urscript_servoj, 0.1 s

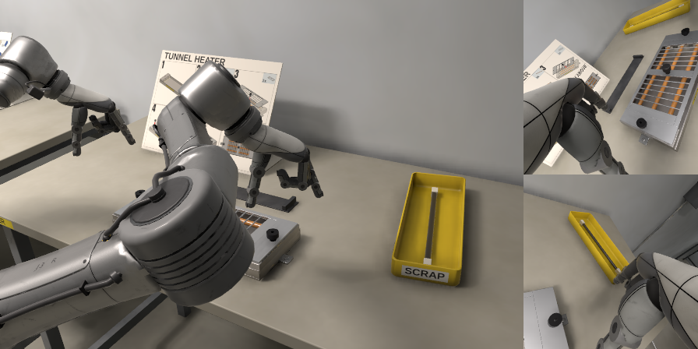R joints 115 92 -101 117 78 -92 97, 590 -468 162, -1 0 -100, 60 -80 -1, 73, tips 9 -10 133, 16 112 134, 7 47 80, -11 43 71. L joints 131 52 -107 112 99 -41 50, 617 -8 172, 0 -1 -100, -80 60 -1, 69, tips 9 6 134, 16 -112 134, 6 -47 80, -11 -44 71. Torso joints 527. Base. Camera -97 -836 605, 76 46 -46, 48 -87 -6
servoj([2.0067, 1.5984, -1.7597, 2.0382, 1.3626, -1.5998, 1.6943]) # right
rq_move(74) # right
set_thumb([0.009, -0.010, 0.133]) # right
set_index([0.016, 0.112, 0.134]) # right
set_middle([0.007, 0.047, 0.080]) # right
set_ring([-0.011, 0.043, 0.071]) # right
servoj([2.2805, 0.9081, -1.8634, 1.9493, 1.7348, -0.7071, 0.8777]) # left
rq_move(84) # left
set_thumb([0.009, 0.006, 0.134]) # left
set_index([0.016, -0.112, 0.134]) # left
set_middle([0.006, -0.047, 0.080]) # left
set_ring([-0.011, -0.044, 0.071]) # left
set_torso([0.527])
set_base([0.000, 0.000, 0.0000])

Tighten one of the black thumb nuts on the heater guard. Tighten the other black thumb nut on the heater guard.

servoj([2.0039, 1.6640, -1.7326, 2.0485, 1.3594, -1.5167, 1.5167]) # right
rq_move(75) # right
set_thumb([0.009, -0.009, 0.133]) # right
set_index([0.016, 0.112, 0.135]) # right
servoj([2.3082, 0.9102, -1.8831, 1.9620, 1.7143, -0.7359, 0.9554]) # left
rq_move(76) # left
set_thumb([0.009, 0.010, 0.133]) # left
set_index([0.016, -0.111, 0.135]) # left
set_middle([0.006, -0.047, 0.079]) # left
